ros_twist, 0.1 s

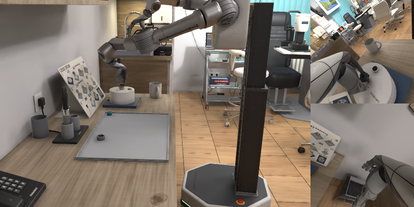R 634 -297 378, 0 0 -100, 100 -8 0, 104, tips 9 -10 133, 25 112 135, 7 113 135, -11 113 131. L 654 32 128, -1 -3 -100, 34 94 -3, 15, tips 15 -28 134, 17 -72 136, 7 -47 71, -11 -45 62. Base. Camera 119 1794 574, 18 -94 -30, -98 -19 1

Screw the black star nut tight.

right_twist: {linear: {x: 0.000, y: 0.000, z: 0.000}, angular: {x: 0.00, y: 0.00, z: 0.00}}
right_gripper: {position: 0.104}
right_thumb: {thumb_x: 0.000, thumb_y: 0.000, thumb_z: 0.000}
right_index: {index_x: 0.000, index_y: 0.000, index_z: 0.000}
right_middle: {middle_x: 0.000, middle_y: 0.000, middle_z: 0.000}
right_ring: {ring_x: 0.000, ring_y: 0.000, ring_z: 0.000}
left_twist: {linear: {x: 0.000, y: 0.000, z: 0.000}, angular: {x: 0.00, y: 0.00, z: 0.00}}
left_gripper: {position: 0.016}
left_thumb: {thumb_x: -0.002, thumb_y: 0.010, thumb_z: 0.001}
left_index: {index_x: 0.000, index_y: 0.000, index_z: 0.000}
left_middle: {middle_x: 0.000, middle_y: 0.000, middle_z: 0.000}
left_ring: {ring_x: 0.000, ring_y: 0.000, ring_z: 0.000}
cmd_vel: {linear: {x: 0.000, y: 0.000}, angular: {z: 0.00}}
